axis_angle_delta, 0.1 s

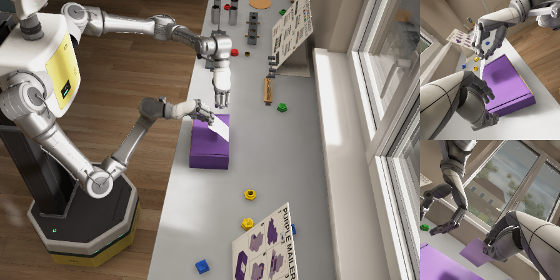R 667 -31 969, 74 4 -67, 67 4 75, 0, tips 17 43 134, 24 58 135, 7 58 135, -11 54 131. L 689 120 929, -2 8 -100, -23 97 9, 30, tips 15 -27 134, 25 -74 135, 7 -74 135, -11 -75 131. Base. Camera 753 -1117 2056, -5 67 -74, 100 10 2

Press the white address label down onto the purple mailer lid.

right position: -0.7 0.0 -2.1; rotation: -0.03 1.00 0.00 1.1; gripper: 0.0; thumb: 0.0 0.1 0.0; index: 0.0 0.0 0.0; middle: 0.0 0.0 -0.1; ring: 0.0 0.0 0.0
left position: 0.0 -0.3 -0.1; gripper: 3.1; thumb: 0.0 0.0 0.0; middle: 0.0 0.0 0.0; ring: 0.0 0.1 0.0
base: 0.0 0.0 0.0
